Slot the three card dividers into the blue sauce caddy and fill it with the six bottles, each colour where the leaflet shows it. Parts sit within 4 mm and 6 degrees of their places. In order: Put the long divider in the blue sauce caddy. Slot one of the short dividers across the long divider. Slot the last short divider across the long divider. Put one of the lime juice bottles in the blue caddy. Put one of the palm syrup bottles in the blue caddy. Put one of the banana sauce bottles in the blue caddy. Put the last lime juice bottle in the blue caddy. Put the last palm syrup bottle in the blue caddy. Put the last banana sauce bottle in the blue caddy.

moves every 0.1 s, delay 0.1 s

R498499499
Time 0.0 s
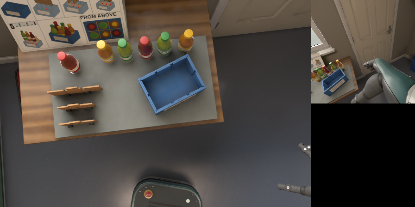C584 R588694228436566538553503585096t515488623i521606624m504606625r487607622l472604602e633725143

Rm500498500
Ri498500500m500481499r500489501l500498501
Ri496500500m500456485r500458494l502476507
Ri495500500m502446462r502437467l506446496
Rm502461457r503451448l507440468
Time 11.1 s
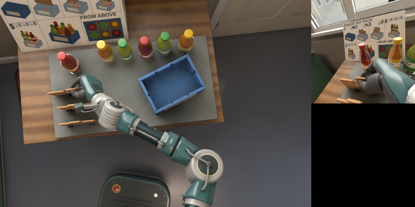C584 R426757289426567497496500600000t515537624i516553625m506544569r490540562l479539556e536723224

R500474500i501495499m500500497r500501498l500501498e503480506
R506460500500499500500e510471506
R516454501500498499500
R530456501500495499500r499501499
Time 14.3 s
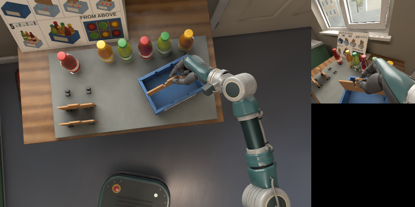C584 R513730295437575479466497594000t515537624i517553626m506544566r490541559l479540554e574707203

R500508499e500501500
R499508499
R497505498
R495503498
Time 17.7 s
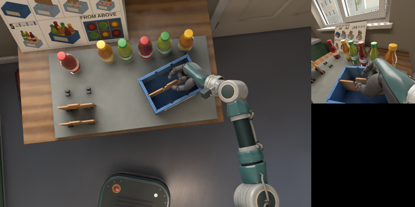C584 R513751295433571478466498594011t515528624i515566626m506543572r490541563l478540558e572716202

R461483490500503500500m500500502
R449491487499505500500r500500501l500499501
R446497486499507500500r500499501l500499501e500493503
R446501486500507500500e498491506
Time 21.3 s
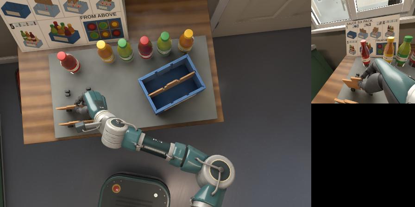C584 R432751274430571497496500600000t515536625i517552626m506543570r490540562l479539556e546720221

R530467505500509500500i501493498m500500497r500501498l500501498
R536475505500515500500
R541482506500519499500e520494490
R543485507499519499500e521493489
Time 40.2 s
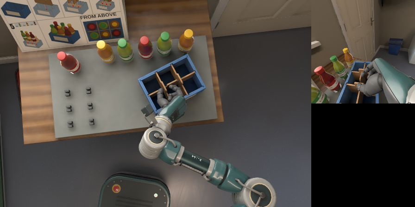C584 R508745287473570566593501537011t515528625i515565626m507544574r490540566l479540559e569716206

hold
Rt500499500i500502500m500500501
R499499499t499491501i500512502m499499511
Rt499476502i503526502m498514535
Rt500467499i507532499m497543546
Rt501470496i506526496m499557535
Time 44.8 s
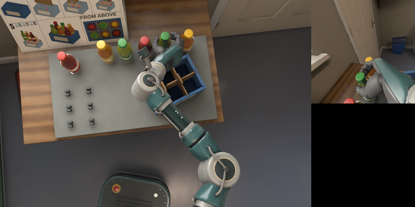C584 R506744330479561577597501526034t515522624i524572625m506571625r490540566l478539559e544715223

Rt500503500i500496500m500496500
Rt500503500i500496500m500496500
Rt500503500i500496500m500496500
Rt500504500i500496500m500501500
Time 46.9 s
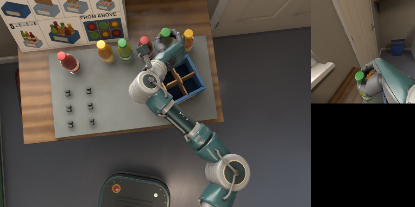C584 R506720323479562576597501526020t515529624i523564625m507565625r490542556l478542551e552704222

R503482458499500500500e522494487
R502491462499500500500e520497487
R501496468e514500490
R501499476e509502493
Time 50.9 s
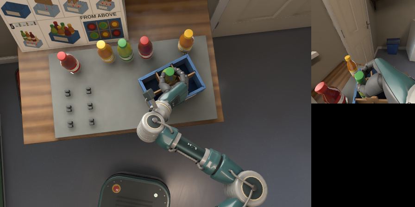C584 R510742300479563574596501526025t516526624i524566625m507567625r490543556l478542551e563717210

Rt499490500i500509500m500508500r500498504
Rt499493500r500499503l501498505
Rt500497500r500499506l501499503
R499497499l501499506
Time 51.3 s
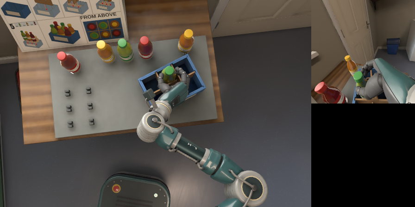C584 R510743300479564574596501526042t515518624i524575625m507575625r490541560l478540554e563717210

R499487499r500499505
R500475501r500500502l500500504e502487503
R505467512r500500502e502481505
R512467524501500501500
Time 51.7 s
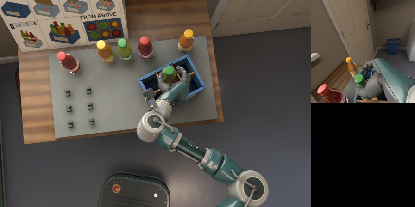C584 R511736300479563575596500526042t515518624i524575625m507575625r490540565l478539559e564712212

R519480537502500501500
R523494544502501501500e493495507
R524504545502500500500e491497508
R522506542503500500500e489501508
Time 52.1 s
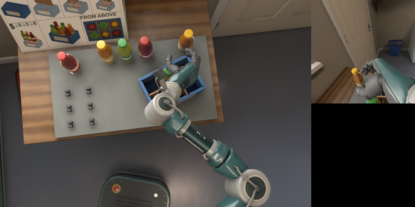C584 R519729317479562576597501526042t515518624i524575625m507575625r490540566l478539560e561709215

R518506532e489502508
R511505521e491501506
R505502510
hold
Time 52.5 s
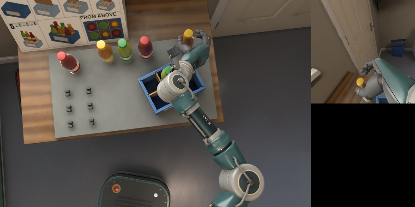C584 R526732330479560577597501526042t515518624i524575625m507575625r490540566l478539560e558709217

hold
hold
hold
R498507503
R497515506
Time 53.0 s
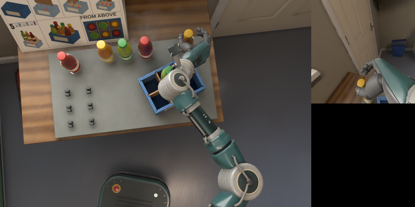C584 R526732330479560577597501526042t515518624i524575625m507575625r490540566l478539560e557710217

R496521505
R497522503t500503500i500497500m500497500
R499519500t500505500i500495500m500495500
R499515499t500505500i500495500m500495500
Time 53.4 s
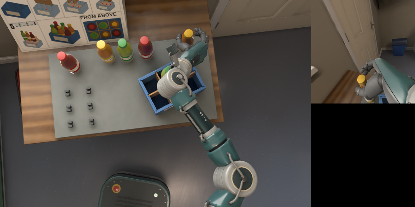C584 R525741333479560577597501526039t515520624i524574625m507574625r490540566l478539560e555714218

R498508499t500505500i500495500m500495500
Rt500504500i500495500m500495500
Rt500504500i500495500m500495500
Rt500504500i500495500m500495500
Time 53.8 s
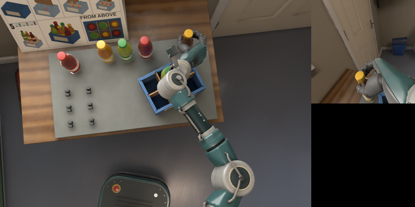C584 R525744333479560577597501526027t515525625i524567625m507567625r490540566l478539560e554715218

Rt500505500i500495500m500498500
Rt500504499i500498499m500498499
Rt500511497i499495498m499495498r500500498l501500498
Rt501518494i498492497m499491496r500500497
Rt502519494i498490497m499490496l501500497
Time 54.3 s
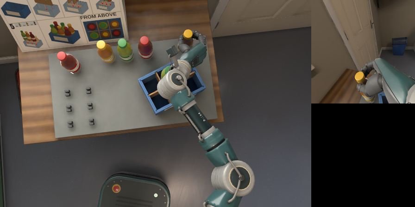C584 R525744333479560577597501526021t515529624i523565625m506565625r490540564l479540558e554715218

R499498498t502519494i499490497m500489496r500500497
R499490498r500500497l501500498e502493501
R499480499r500500497l501500498e503489501
R499467499501497500500r500500497l500500498e507484500
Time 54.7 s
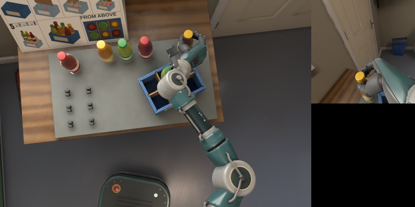C584 R525741333479560577597501526020t515529624i524564625m507565625r490540561l479540555e555713218

R500459497500494499500
R501452493499489499500r500501497l500500498
R499451488499485500500
R498454479499484500500l500501498e526480483
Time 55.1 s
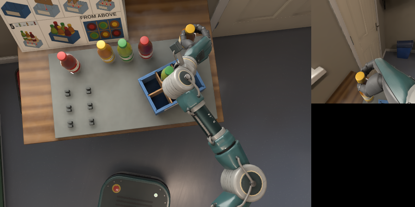C584 R525723330468561573592500540020t515529624i524564625m507565625r490541558l479540553e562705215

R497460470499485499500e527481480
R496471463499486499500t503519494r500501499l500501499e529487474
R495483461499487500500e527495472
R495494465499490500500e522499475
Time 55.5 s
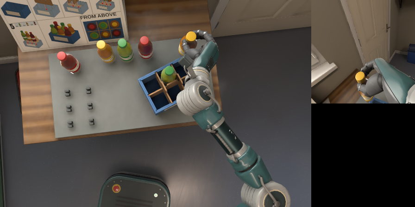C584 R524711315455563564582500557020t515529624i524564625m507564625r490542557l478541552e574699204

R496502473499493500500r500501499l500501499e516502480
R497507484499496500500e509504488
R498507492500498500500e505503493
hold
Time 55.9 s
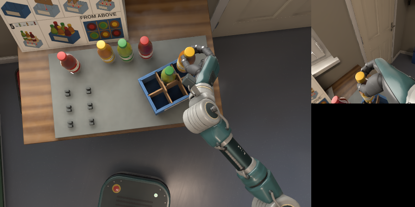C584 R523713308451563560578500563020t515529624i524564625m507564625r490542556l478542551e578700199

R499500498
hold
hold
R499499499
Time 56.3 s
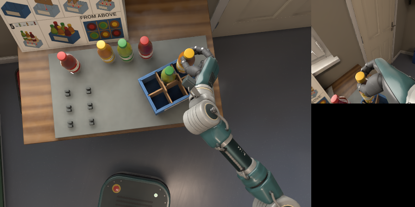C584 R523714307451563560578500563020t515529624i524564625m507564625r490542556l478542551e579700198

hold
hold
hold
R500505499
R501512499
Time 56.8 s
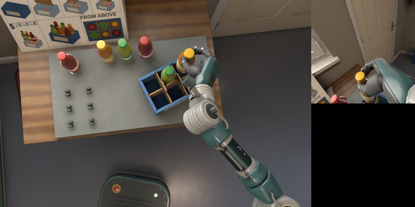C584 R523714308451563560578500563020t515529624i524564625m507564625r490542556l478542551e579701198

R501517499
R499517499
R499516499
R499513498
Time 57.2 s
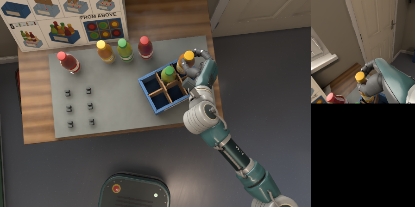C584 R524722308451563560578500563020t515529624i524564625m507564625r490542556l478542551e579704197

R499507498
hold
hold
hold
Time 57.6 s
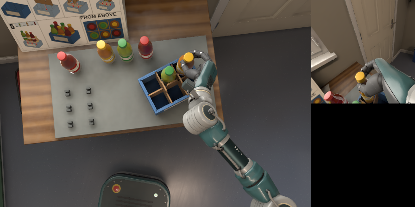C584 R524724308451563560578500563020t515529624i524564625m507564625r490542556l478542551e579706197

R499499499
hold
hold
hold
R499508499
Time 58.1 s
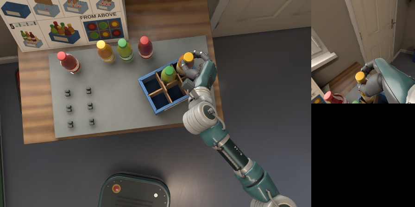C584 R524724308451563560578500563020t515529624i524564625m507564625r490542556l478542551e579706197

R499518499
R499527498e500510497
R499529498e499510498
R499526498
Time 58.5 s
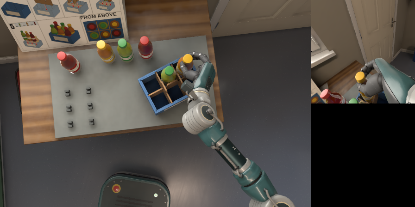C584 R524733308451563560578500563020t515529624i524564625m507564625r490542556l478542551e579710196

R499520498
R499513498
R499509499t503515496i499493498m499492497
Rt501505499i500498499m500497499
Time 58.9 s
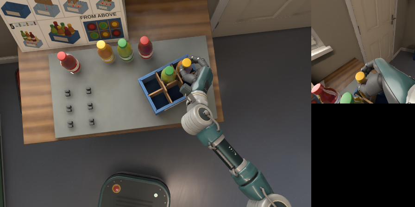C584 R524742307451563560578500563020t515529624i524564625m507564625r490542556l478542551e578713196

Rt500499500i500501500m500501500
Rt499499500i500501500
Rt499499500i500502500m500502500
Rt500498500i500502500m500502500
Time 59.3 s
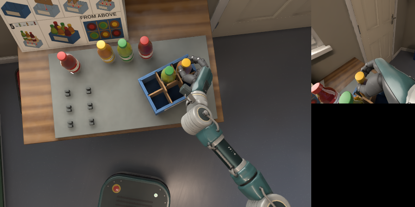C584 R524742308451563560578500563025t516526625i524566625m507566625r490542556l478542551e578713196

Rt500495500i500506500m500507500r500499502l500499501
Rt500492500i500508500m500509500r500497503
Rr500499505l501498505
Rr500499504l501499503
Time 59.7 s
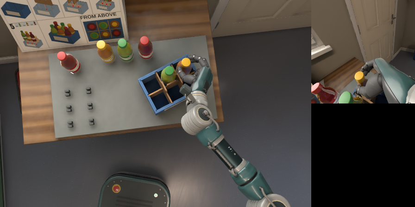C584 R524742308451563560578500563040t515519625i524574625m507575625r490540559l478540553e578713196

Rl501499506
R499493499m499500500r500500502
R499482499r500500502l500499504
R492473502500501499500r500500502l500500502
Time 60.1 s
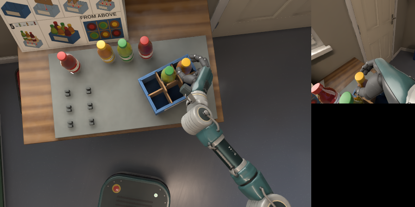C584 R524739308451563560578500563042t515518625i524575625m506576625r490540563l479539559e578712196

R481470507500503499500r500500502e490488518
R472475512500508500500r500500502e480491528
R469484513501513500500r500500502e471499533
R466492513501517500500e463504536
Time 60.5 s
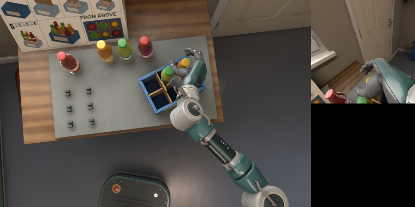C584 R515729312458563565584500554042t515518625i524575625m506576625r490540565l478539560e570709206

R463495515501518500500e455502539
R461496516501519500500e449501538
R462498515501519500500e446500534
R465500513501517500500
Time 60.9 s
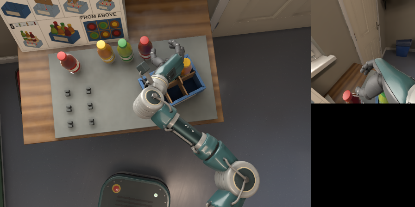C584 R500728319476562575595500530042t515518625i524575625m506576625r490540566l479539560e550710222

R468502512501516500500
R474507510501512500500
R481510507501507500500
R490510504
